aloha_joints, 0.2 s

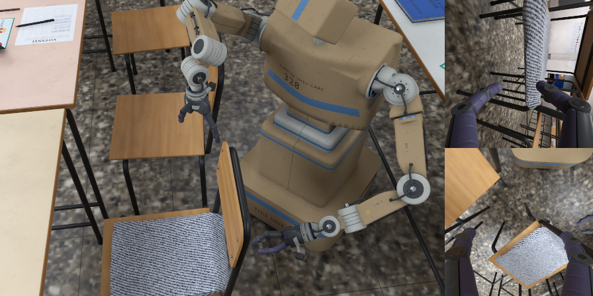R joints 144 12 -115 79 -84 39 61, 482 -183 716, 0 0 -100, 0 100 0, 126, tips 0 -74 146, 0 74 147. L joints 61 39 -86 81 6 2 -122, 575 126 443, 63 -68 -37, 26 -27 93, 52, tips 0 34 146, 0 -34 146. Torso joints 129. Camera 1250 523 1800, -52 -41 -75, -61 79 -1
[1.066, 0.686, -1.502, 1.415, 0.113, 0.038, -2.121, 0.41, 0.000, 0.034, 0.146, 0.000, -0.034, 0.146, 2.511, 0.207, -1.998, 1.372, -1.460, 0.684, 1.057, 1.00, 0.000, -0.074, 0.146, 0.000, 0.074, 0.147, 0.129]

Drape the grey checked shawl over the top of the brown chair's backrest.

[1.064, 0.698, -1.467, 1.442, 0.090, 0.026, -2.137, 0.41, 0.000, 0.035, 0.146, 0.000, -0.034, 0.146, 2.536, 0.209, -1.997, 1.379, -1.466, 0.694, 1.059, 1.00, 0.000, -0.074, 0.146, 0.000, 0.074, 0.147, 0.118]
